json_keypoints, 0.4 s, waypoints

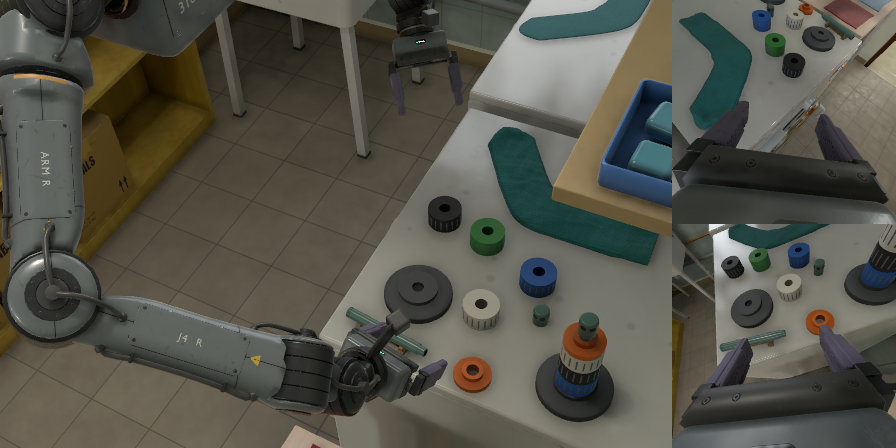R 466 -200 942, 9 76 -64, 99 -16 -5, 94. L 271 282 955, 48 -61 -63, -80 -60 -3, 94. Base. Camera 790 -787 1991, -38 54 -75, 87 49 -9
{"right": {"points": [455.6, -292.0, 1018.8, 410.3, -191.4, 944.9, 522.7, -209.3, 939.4]}, "left": {"points": [213.4, 355.8, 1030.2, 226.0, 248.0, 953.7, 316.9, 316.7, 956.7]}, "base": [0.0, 0.0, 0.000]}

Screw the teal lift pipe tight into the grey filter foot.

{"right": {"points": [459.8, -255.0, 1031.1, 425.4, -168.7, 949.5, 474.2, -193.4, 924.8]}, "left": {"points": [244.0, 281.3, 1020.1, 260.0, 175.9, 943.7, 344.5, 239.8, 946.7]}, "base": [0.1, 0.0, 0.000]}
